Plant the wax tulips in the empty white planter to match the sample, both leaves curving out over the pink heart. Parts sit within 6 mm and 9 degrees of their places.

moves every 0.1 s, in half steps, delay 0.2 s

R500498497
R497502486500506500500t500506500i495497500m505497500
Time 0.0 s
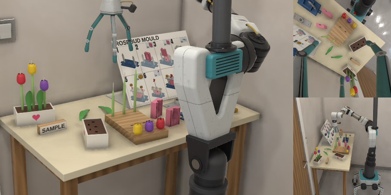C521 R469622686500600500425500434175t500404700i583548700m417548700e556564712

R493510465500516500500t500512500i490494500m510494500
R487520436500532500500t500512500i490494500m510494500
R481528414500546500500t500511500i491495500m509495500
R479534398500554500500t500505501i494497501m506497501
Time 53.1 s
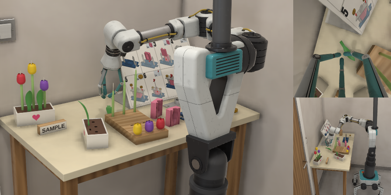C521 R464677720487595527542530414020t500483700i515507700m486508700e562600721

R513492479513550504500
R507520487510534501500
R504542496506518500500
R503538500503508500500
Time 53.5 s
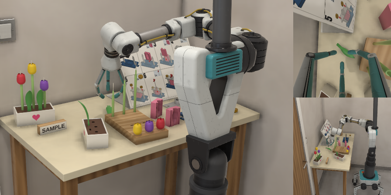C521 R466675717494593537514538408043t500472699i525514699m476514700e558599720

hold
hold
R500500497
hold
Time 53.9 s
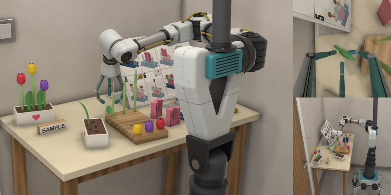C521 R467680718496592539509539408044t500472699i525514699m476514700e555603719

hold
hold
R499520504
R497544511500498500500e503518500
R497558514
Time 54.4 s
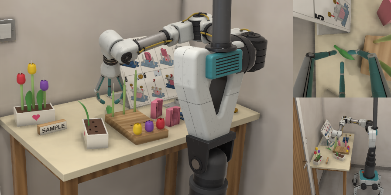C521 R467681718496592539509539408044t500472699i525514699m476514700e555603719

R497552514
R499534507
hold
hold
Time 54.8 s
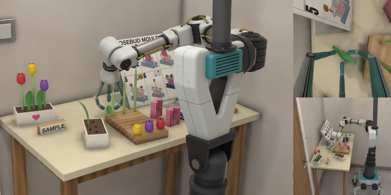C521 R466689720496592539510539408044t500472699i525514699m476514700e555606719

hold
Rt500503500i498499500m503499500
Rt500505500i496498500m505497500
Rt500505500i496498500
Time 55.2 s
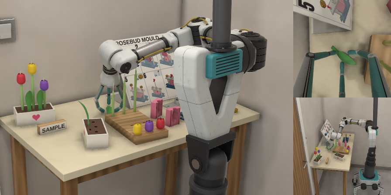C521 R466691721496592539510539408043t500472699i525514699m476514700e555608719

Rt500505500i496498500m504497500
Rt500505500i496498500m504497500
Rt500505500i496498500m504498500
Rt500505500i496497500m505498500
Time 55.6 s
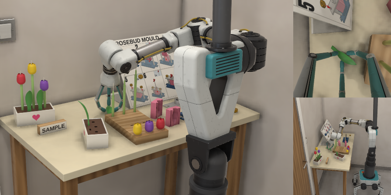C521 R466691721496592539510539408031t500479699i520512699m481510700e555608719

Rt500505500i496497500m505498500
Rt500505500i496497500m505497500
Rt500505500i496498500m504497500
Rt500504499i495497499m506496498
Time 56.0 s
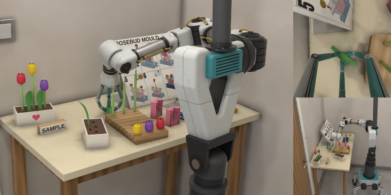C521 R466691721496592539510539408019t500485700i515509699m487508700e555608719

Rt500511496i486492494m516491493
Rt500518492i477486489m525485488
R500500497t500519492i475486488m526485487
R501500496i477487489
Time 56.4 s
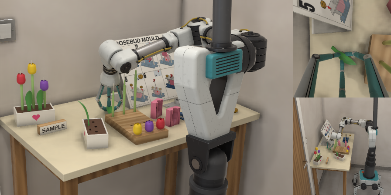C521 R466691721496592539510540409014t500488699i513507699m488507700e555607719

R501486496t500516495
R500468494t500514496
R500452494
R499446496
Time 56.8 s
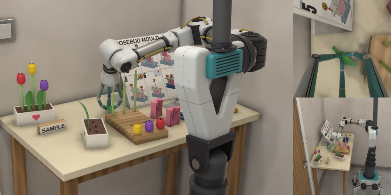C521 R466689721496592540510540409008t500492696i511506698m491506698e555607719

R500446497t500513496i485490493m518487491
R501448499
R500462497
Rt500514494i486492494m515488492
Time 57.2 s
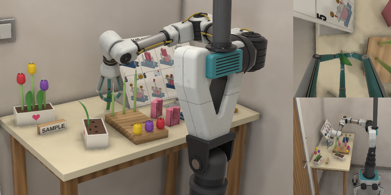C521 R466681721496592539510539409000t500493697i505503696m496504696e556603719

hold
hold
R490466507
R482434519m514487492
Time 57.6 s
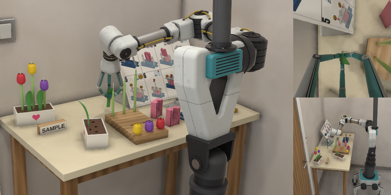C521 R466678721496592539510539408000t500493697i505503696m496503696e556601720

R472398528e489446494
R472382528499500499500
R479366516499498499500
R492362500497496497500
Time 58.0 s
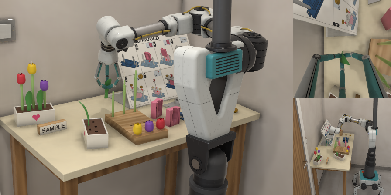C521 R463667724496592539510539408000t500493697i505503696m496503696e555597719

R503360483494494497500t500515494i487491494m514486492
R514362472493494496500e506434489
R525374452493492496500e514428486
R536390432493492496500e523414483
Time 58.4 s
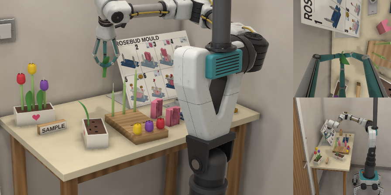C521 R462644724496593536513537408000t500493697i505503696m496503696e554585717

R549420408491492494500i487490494m513485492e530422484
R556450392491492494500e537424483
R563476382493492493500e534440486
R566488376493494493500e528454488
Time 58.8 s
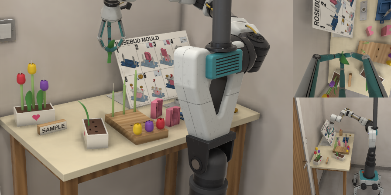C521 R468626712496595532518532407000t500493697i505503696m496503696e557571715

R567496375491494494500e521472493
R564502378491494494500e514480494
R561522384491494494500e510490499
R557546391491492494500t500516493i488490494m512485492
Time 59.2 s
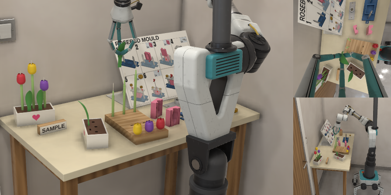C521 R479624691498596528523528407000t500492697i505502696m496502696e562562712

R546580413491492494500
R535606436491494494500
R521624459494496494500e479562521
R513630473496496496500e479568521
